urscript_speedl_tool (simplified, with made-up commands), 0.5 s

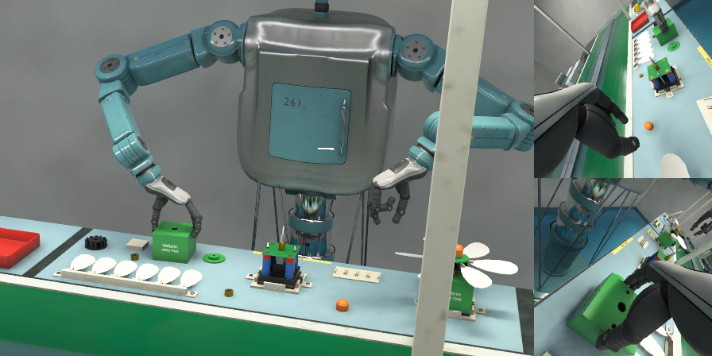R -193 743 1839, 0 100 0, 99 0 -15, 86, tips 15 -3 124, 21 99 125, 4 99 125. L 285 607 1617, 0 100 -1, 97 0 25, 16, tips 15 -25 124, 16 -68 125, 7 -44 74. Base. Camera 810, 1 31 95, 100 -5 0

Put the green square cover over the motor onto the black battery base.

right: speedl(in_tool([0.000, 0.001, -0.002, 0.00, 0.00, 0.00]), a=5)
right: rq_move(74)
right: set_thumb([0.000, 0.034, 0.002])
right: set_index([0.000, -0.020, 0.002])
right: set_middle([0.000, -0.007, 0.001])
left: speedl(in_tool([0.000, 0.000, 0.000, 0.00, 0.00, 0.00]), a=5)
left: rq_move(215)
left: set_thumb([0.000, 0.000, 0.000])
left: set_index([0.000, 0.000, 0.000])
left: set_middle([0.000, 0.000, 0.000])
set_base([0.000, 0.000, 0.000])
